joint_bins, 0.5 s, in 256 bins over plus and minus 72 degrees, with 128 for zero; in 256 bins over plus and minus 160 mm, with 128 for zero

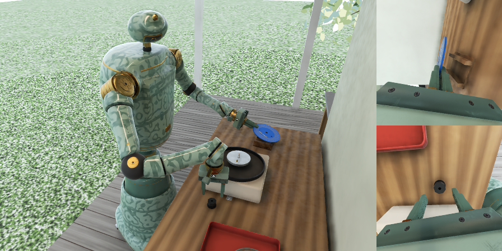R joints 46 41 -46 98 96 -121 -21, 474 -265 73, 0 1 -100, -98 -20 0, 62. L joints 7 41 -25 104 -14 -22 -25, 549 277 97, 95 -20 -26, -25 5 -97, 3. Torso joints 337. Base. Camera 682 -1038 837, -33 80 -50, 93 37 0

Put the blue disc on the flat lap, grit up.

128 128 128 128 128 128 128 143 153 144 98 138 145 138 121 0 128 128 128 128
